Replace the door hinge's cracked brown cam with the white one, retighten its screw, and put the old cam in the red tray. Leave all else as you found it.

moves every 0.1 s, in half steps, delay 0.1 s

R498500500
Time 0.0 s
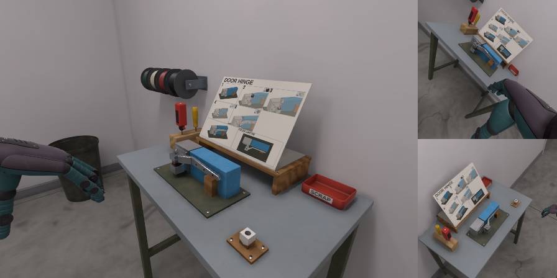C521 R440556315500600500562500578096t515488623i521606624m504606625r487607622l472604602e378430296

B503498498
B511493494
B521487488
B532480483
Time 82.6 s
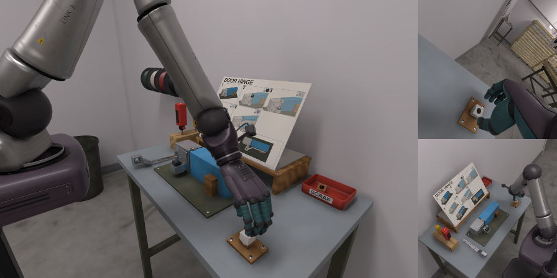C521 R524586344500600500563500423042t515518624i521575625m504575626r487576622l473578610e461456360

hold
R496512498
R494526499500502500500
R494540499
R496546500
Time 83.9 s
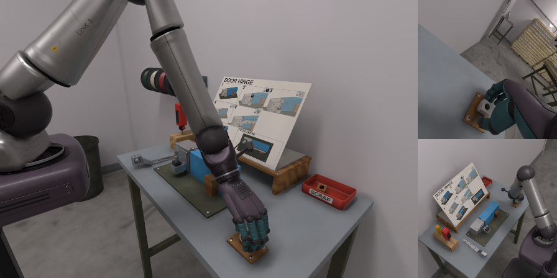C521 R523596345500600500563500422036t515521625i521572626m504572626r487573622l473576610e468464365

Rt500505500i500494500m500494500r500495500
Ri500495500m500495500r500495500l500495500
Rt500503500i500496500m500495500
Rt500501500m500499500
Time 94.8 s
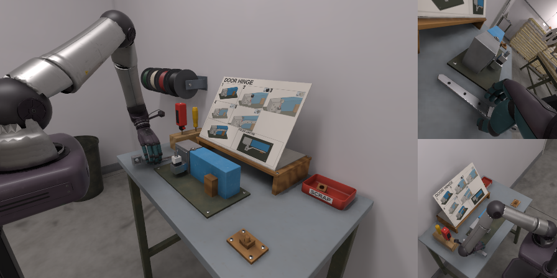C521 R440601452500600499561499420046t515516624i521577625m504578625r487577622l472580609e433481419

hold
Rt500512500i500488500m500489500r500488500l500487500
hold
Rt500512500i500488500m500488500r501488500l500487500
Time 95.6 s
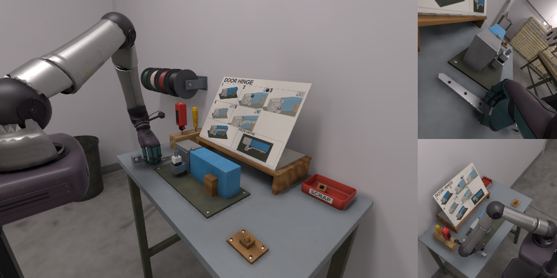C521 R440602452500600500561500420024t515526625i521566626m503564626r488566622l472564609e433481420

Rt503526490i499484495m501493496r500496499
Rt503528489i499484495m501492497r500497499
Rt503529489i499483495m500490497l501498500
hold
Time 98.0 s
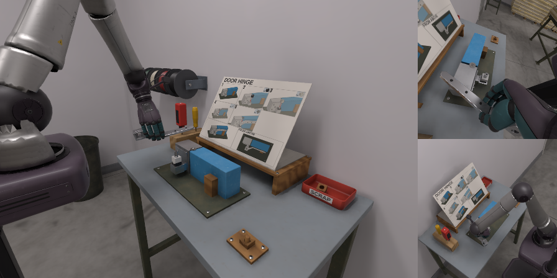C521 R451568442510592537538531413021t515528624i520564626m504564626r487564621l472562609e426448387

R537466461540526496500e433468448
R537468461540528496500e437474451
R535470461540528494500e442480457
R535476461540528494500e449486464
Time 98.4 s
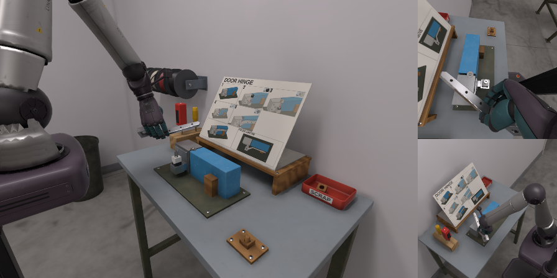C521 R458563437519581555526550417021t515528624i520564626m504564626r487564621l472562609e415442379

R533482461540526494500e453492472
R533490461538526495500e460494484
R531498461538528495500e467498495
R531504461538528495500e478502504
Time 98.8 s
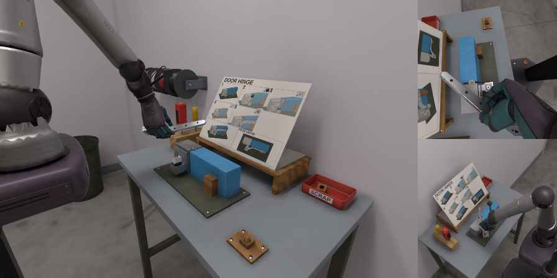C521 R464560432531567568516567427021t515528624i520565626m504564626r487564621l472563609e407440374

R531512461540530494500e489506513
R531514461538528495500
R531518461538530495500
R531518461538528495500
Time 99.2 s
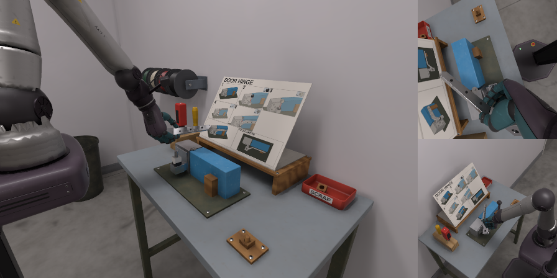C521 R470561426544549575507581442021t515528624i520565626m504564626r487564622l472563609e404440375

R529520461538530495500e558512521
R529520463538528495500t500528490m500490496r501497499l500498499e572512520
R529520463538528495500e588516518
R529518463538528495500e600522513
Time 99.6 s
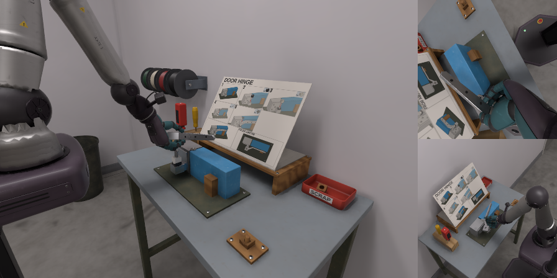C521 R475564421558531575501592460021t515528624i520565626m504564626r488564621l472563609e412442379

R529518465538528495500e617528505
R529518465538528495500e628536496
R525520470534526495500e628542492
R522524474528520495500e620548491
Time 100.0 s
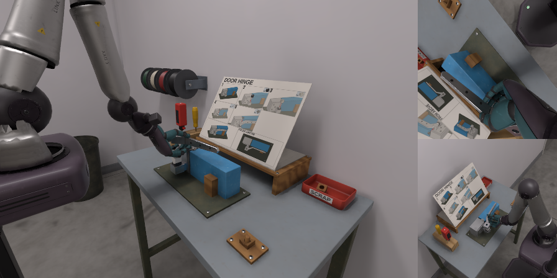C521 R481567415571514569500598481021t515528624i520565626m503564626r488564621l472562609e430446382

R516530482518512498500e604552495
R513536489510506499500e590552500
R508528495e558538501
R502516498
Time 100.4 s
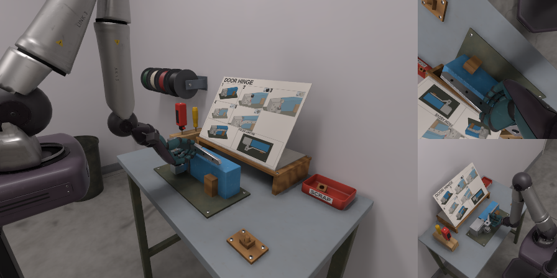C521 R485572412577504563500600493021t515528624i520565626m503564626r488564621l472562609e449454381

hold
hold
hold
hold
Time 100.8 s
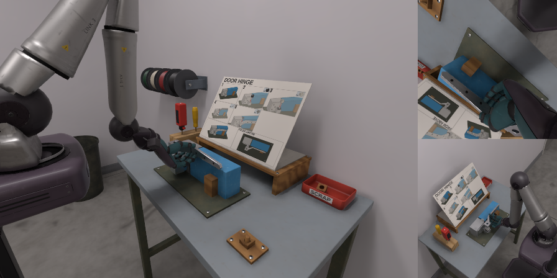C521 R485574412578504563500600494021t515528624i520565626m503564626r488564621l472562609e453457381

R500504498498502502500
R500512496496504502500e514510499
R500518496t499527490i500481493m501489495e526518500
R500520496e534524497
R500520498e536528497
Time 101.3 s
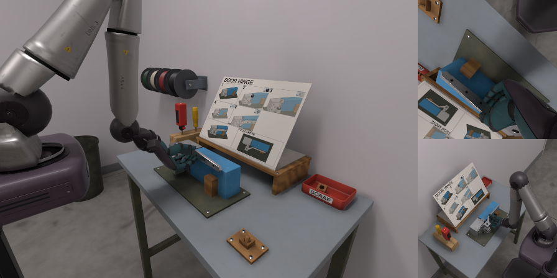C521 R485576411579505562499600492021t515528624i520565626m503564626r488564621l472562609e454458382

R498520498e534528497
R500516498e532524493
R500512498e527520490
R496506496e521514488
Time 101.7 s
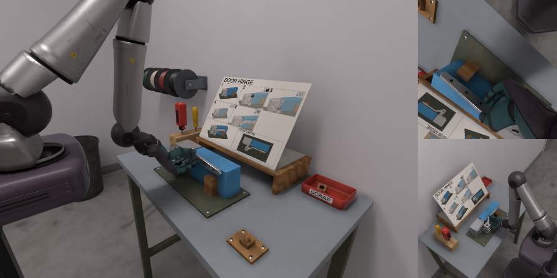C521 R485580411579506562499600492021t515528624i521565626m503564625r488564621l472562609e460463381

R492502497e517510486
R490500497e515510487
R490500499e515510487
Re515510485
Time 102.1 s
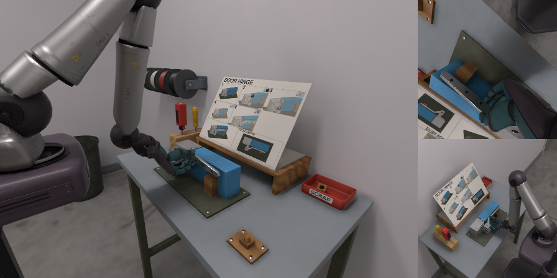C521 R484581411579506561499600492021t515528624i521565626m503564625r488563621l472562609e464465379

R494500499
R498502498e518512482
R502506500e520514482
Re519512484
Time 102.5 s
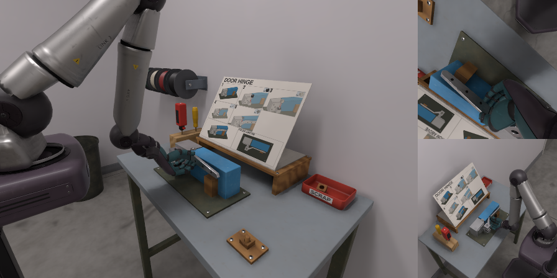C521 R484581411579506561499600492021t515528624i521565626m503564625r488563621l472562609e466467377

hold
hold
hold
R498496498500500498500
R498496498500500496500e510510495
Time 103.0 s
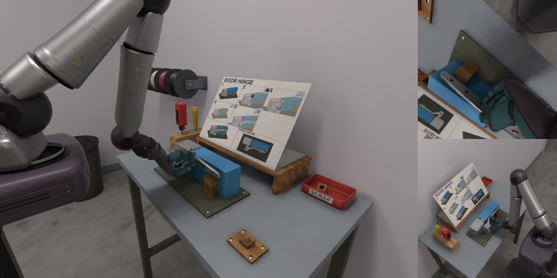C521 R485582411579506562499600492021t515528624i521565626m503564625r488563621l472562609e469468375

R498496498499498494500e513516493
R498498498499498494500e519518488
R498500498499498494500t498527490r499498500l501499500e516516495
R498502498
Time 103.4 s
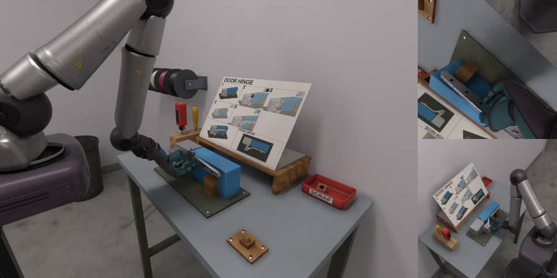C521 R485582411578504562502600492021t515528624i521565626m503564625r488563621l472562609e471470374

R504504498
R508502497
R508502497t498527490r501497499
R504500498
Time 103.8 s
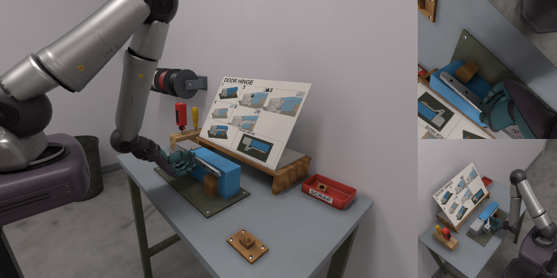C521 R485583411578503562503600491021t514528624i521564626m503564625r487564622l472563609e472472374

R498500498
R492502499
R494508497500500504500e508512495
R496514498501500506500e517516484
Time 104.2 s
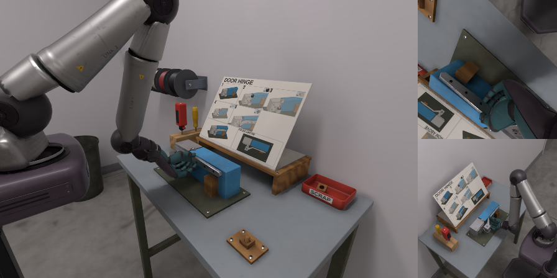C521 R485583412578503562504600491021t514528624i521564626m503564625r488564622l472563609e473473374

R498512498
hold
hold
R500500498
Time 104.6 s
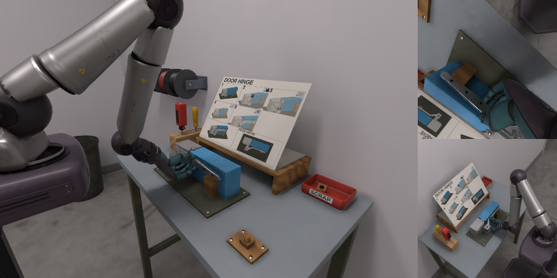C521 R485585411578504562501600492021t514528624i521564626m503564625r488563622l472563609e475475372

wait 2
Rt499515496i500491497m501495498r500499500l500499500
Rt500501500i500501500m500500501r500501500l500501500
Rt500498500i500502500m500502500r500502500l500503500
Rt500497500i500504500m500504500r500504500l500503500
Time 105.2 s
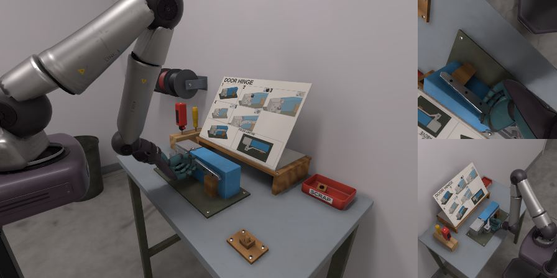C521 R485585411578504562501600492024t515526625i521565626m503564626r488564622l472563609e475475372

R498500498t500491499i500510499m500510499r500510500l500513500
Rt500489500i500511500m500511500r500510500
Rt500493500i500507500r500508500l500511500
Rt500499500r500504500
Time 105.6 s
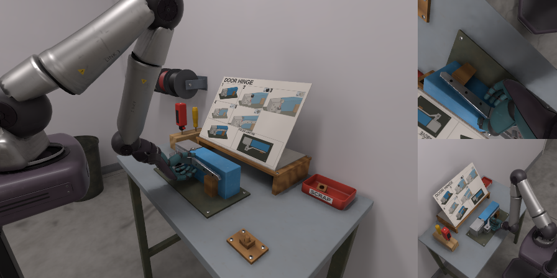C521 R485585411578504562501600492044t514516624i521576625m503575625r488574622l472575609e475475372

hold
Rt501501500
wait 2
R485496485
R469490473
R463474469
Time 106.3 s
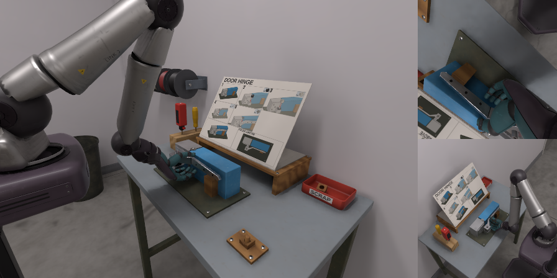C521 R484585411578504562501600492045t515517624i521576625m503577625r488577622l472579609e475475372

R467454473
R478442482
R485440487
R491458493
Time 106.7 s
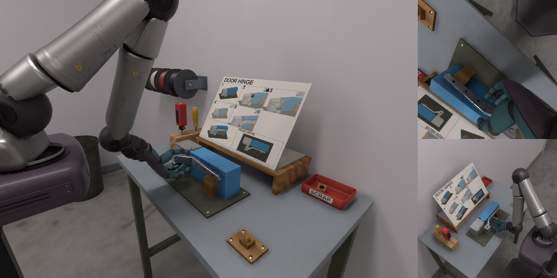C521 R479579407578505562501600492045t515517624i521576625m503577625r488577622l472579609e472470370

hold
hold
hold
hold
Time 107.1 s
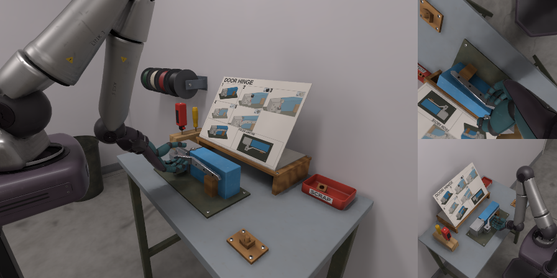C521 R478574406578505562501600491045t515517624i521576625m503577625r488577622l472579609e467463367

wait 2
Ri500501500m501499499
Rt500494501i499509501m501489495r500494498l500499500
Rt500483501i497516501m501475479r500480487l503484497
Rt500479500i495523499m502470460r502465465l506465482
Rt500479498i496520497m502482462r502473456l507463460
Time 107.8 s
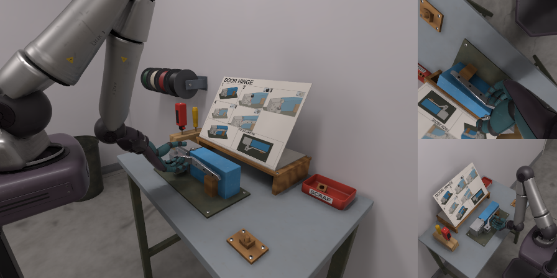C521 R478574406578505562501600492049t515510625i520586627m504563617r488567618l473574609e467463367

Rt500486497m501494474r502487461l504480457
Rl501496475
Rt500497499m500499494l500501489
Rl500501497
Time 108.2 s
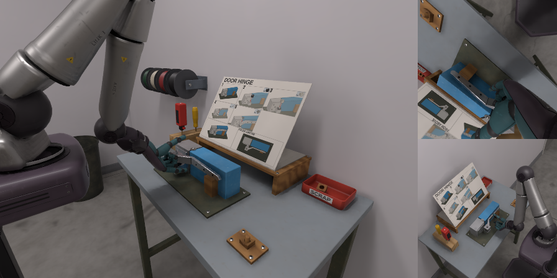C521 R478574406578505562501600492071t515489623i516605624m506544577r490540568l479538564e467463367

Rr500500499l500501497
Rl500500498
Rl500500499
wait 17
R502496496496494502500t500515502i499485502
R504492496490488505500t500517500i499482498
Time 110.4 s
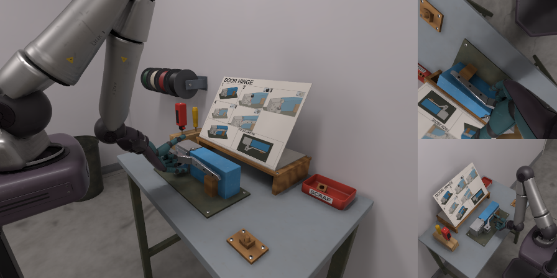C521 R478574406578505562501600492072t515488623i516606624m506544574r490540566l479539560e467463367

R505486493483480508500t500515497i500485495
R505484493475472508500t500510491i501487483
R507482493471468509500t501511484i501489485
R509480493469466511500t501510486i501490490
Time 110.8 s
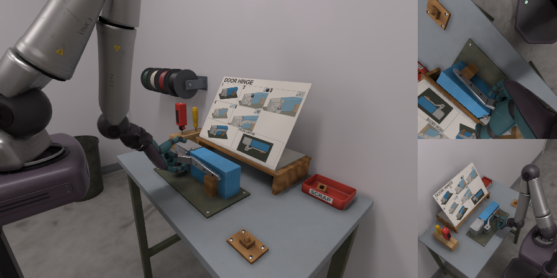C521 R479573406571512569499599483041t515507620i515583617m506544574r490540566l479539560e460455361

R509480493469466511500t501511491i501497497
R509480493469464511500t500504497i501495500
R510480495471464511500t500505499
R510480495469464511500t500503500
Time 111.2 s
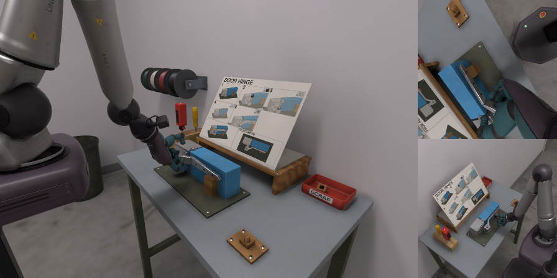C521 R480571406556529578499594466024t517520607i517574607m506544574r490540566l479539560e445445354

R512480495469466511500t500500499
R512480495469466511500t500504499i500494498m500500498r500501498l500500498
R512482495469466511500t500499500i500498499m500500501r500501500l501500500
R510482497469464511500t500504499i501495498m500500499r500500498l501500499
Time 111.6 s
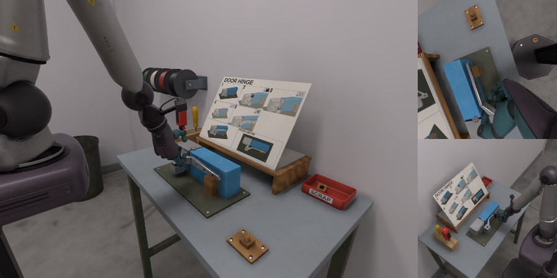C521 R481568405537546581502586450020t516522606i517570607m506544574r490540566l478539559e435441351

R510482497469464511500t500500501i499503501m500500501r500500501l500500501e487496491
R510480499471464511500
R510482501469466509500r500500501
R510484505469468509500
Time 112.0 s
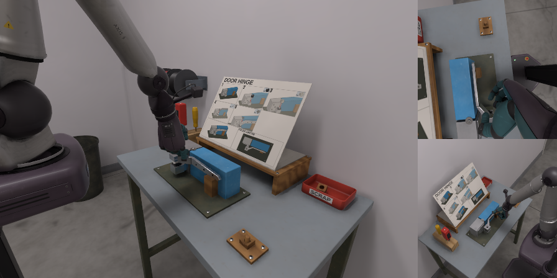C521 R482566405517562577508577436018t516524606i517569607m506544574r490540566l479539559e432440350

R507488513466468505500i500501500
R508490519464468503500
R507492528464470499500
R505494534463472495500
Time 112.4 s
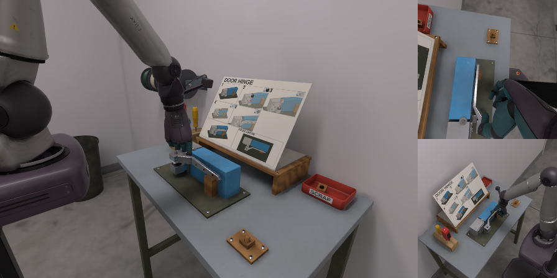C521 R483564406501576565519564425019t516523607i517571608m506544574r490540566l478539560e434440352

R504498540463474493500
R502500544461474489500
R502502546461474489500
R500502548461474487500
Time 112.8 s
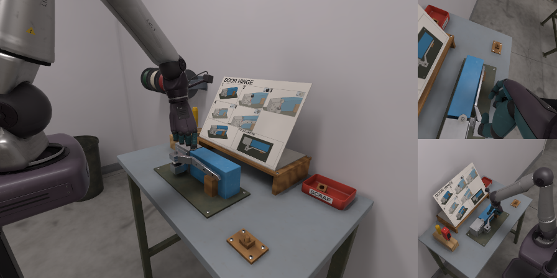C521 R483564412494588547533546418019t516523607i517571608m506544574r490540566l478539560e438443360

R500502548463474487500
R500502548463474487500
R500504546463474489500
R500506546463476489500
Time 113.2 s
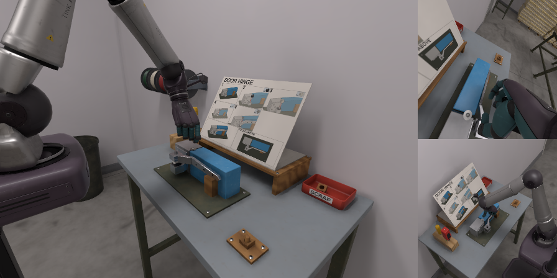C521 R484565419495597525549524416019t516523607i517571608m506544574r490540566l478539560e442447372

R500510540467478491500e522540566
R499516534473482492500
R498530522481488494500
R499540510
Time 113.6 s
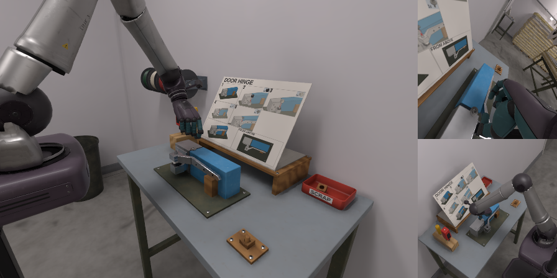C521 R484567426498600505560505420019t516523607i517571608m506544574r490540566l478539560e445453383

R500534502
R500518498
hold
hold
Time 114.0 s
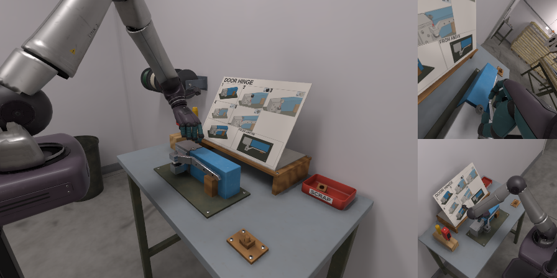C521 R484572427500600500562500422019t516523607i517571608m506544574r490540566l478539560e447457388

hold
hold
R500514496t501502499i500498499
R500528496t501504499i501496499m500500497r500500497l501500498
R498538496500498500500t500501500i500499500m501500500r500499500l501500500
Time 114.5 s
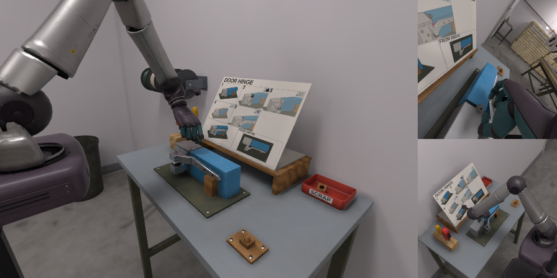C521 R484573427500600500562500422018t516524606i517571607m506544574r490540566l478539560e447457388

R498536498t500503500i500498500m500500499r500500499l500500499
R498532498t500499501i500501501m500500502r500500502l500500501
R500524496500500500500t500499500
R500516496
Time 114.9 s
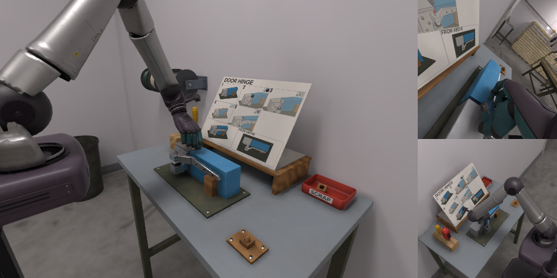C521 R484579427500600500563500422014t517527606i517568607m506544573r490540565l479539559e448460391

hold
R500504498
Rt501505500i500496501
hold
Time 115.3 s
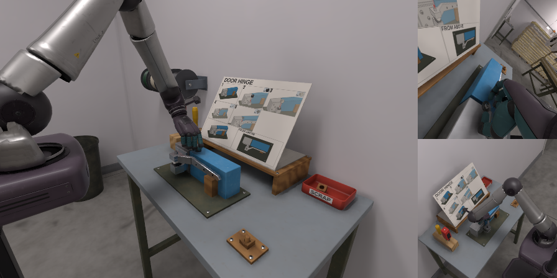C521 R484581427500600500563500422016t517525606i517569607m506544574r490540566l479539560e449461392

Ri500496501
Ri500496501
Ri500496501
Rt500502501i500496501
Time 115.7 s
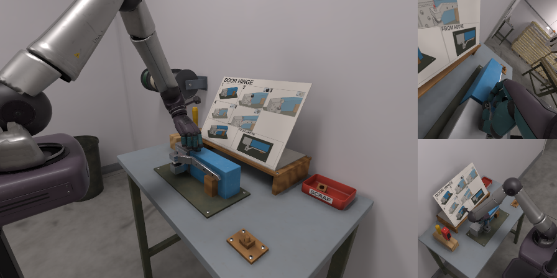C521 R484581427500600500563500422009t518530606i518563607m506544574r490540566l479539560e449461392

Rt500499500i500499500r500500499
Rt500502499i500498499m500500497r500500497l500500498
hold
Rt500503499i500497499m500500497r500500497l501500497
Rm500500497r500500497
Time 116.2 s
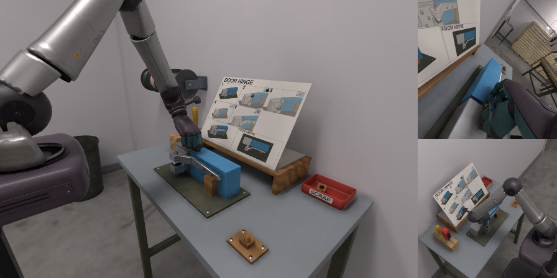C521 R484581427500600500563500422008t518530606i518563607m506544572r490540564l479539558e449461392

Ri501496499m500500497r500500497l501501498
Rm500500497r500500497l500500498
hold
Rm500500497r500501498l500500498
R500500498
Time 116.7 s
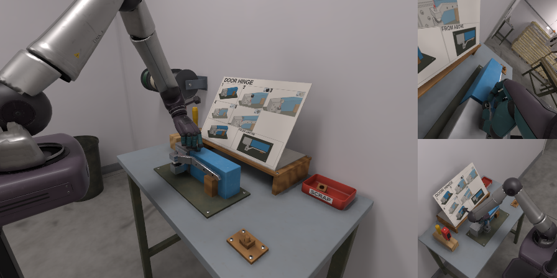C521 R484581427500600500563500422008t518530606i518563607m506544568r490540560l479540555e449461392

R500492498
R500486498m500501498r499501499l500501499
R500478498
R495472494
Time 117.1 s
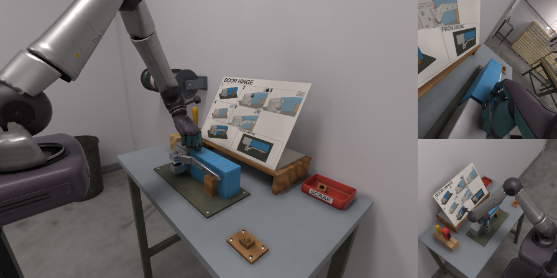C521 R484580427500600500563500422008t518530606i518563607m506544565r490541559l479540553e448461392

R489470493e494484482
R475474488
R458482484
R446492481
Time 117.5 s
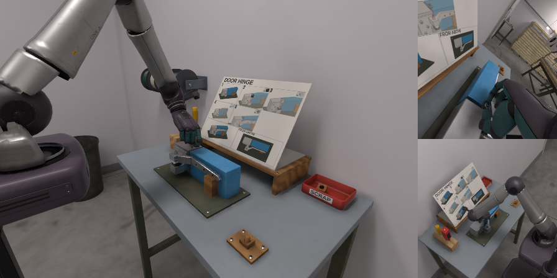C521 R482576427500600500563500422009t518530606i518563607m506545564r490542558l478541553e447458389

R438496480
R442500479
R450504482
R465506485
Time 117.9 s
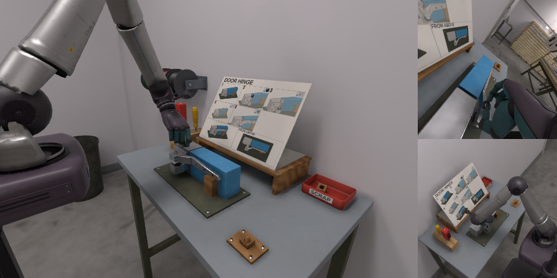C521 R473575424500600500563500422009t518530606i518563607m506545564r490542558l478541553e443455388

hold
hold
R498500496500500502500
hold
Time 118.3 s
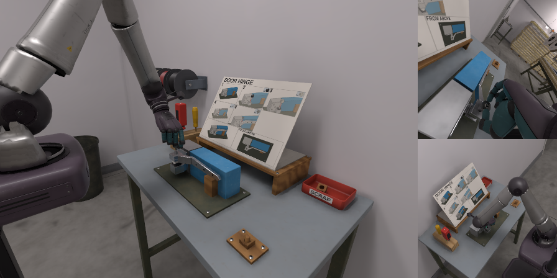C521 R469576422500600500563500422009t518530606i518563607m506545564r490542558l478541553e441454388

hold
R500500498500500498500
R500502498502500496500
R498504498504500496500
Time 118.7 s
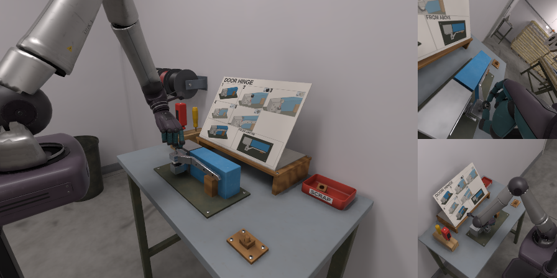C521 R469576422500600500563500422009t518530606i518563607m506545564r490542558l478541553e442454388

R498506498504500496500
R500508498
R500508498
R500506496
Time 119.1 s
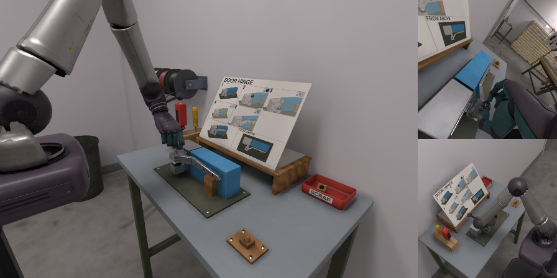C521 R468577422502600502563500422009t518530606i518563607m506545564r490542558l478541553e441454389

hold
hold
R500500498
hold
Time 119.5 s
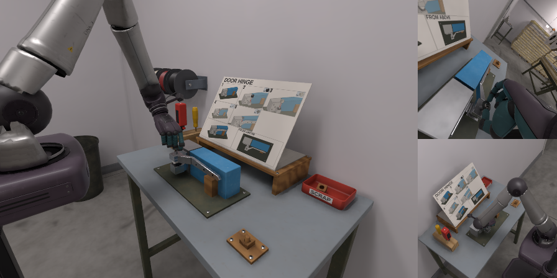C521 R468578422502600502563500422009t518530606i518563607m506545564r490542558l478541553e441455390

hold
hold
R500502496502500498500
R500504496502500496500
